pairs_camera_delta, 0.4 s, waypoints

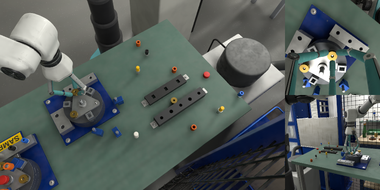R -239 -14 724, 1 41 91, 79 -56 25, 21, tips 0 -18 200, 15 8 200, -14 8 200. Base. Camera 742, -1 -41 -91

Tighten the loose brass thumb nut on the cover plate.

position x=+0 y=+0 z=-1 rotation rx=+0.3 ry=+15.6 rz=+35.2 grip=+1 thumb thumb_x=+0 thumb_y=-1 thumb_z=-2 index index_x=-1 index_y=+3 index_z=-2 middle middle_x=-1 middle_y=-2 middle_z=-3 | base forward=+0 left=+0 turn_left=+0.0
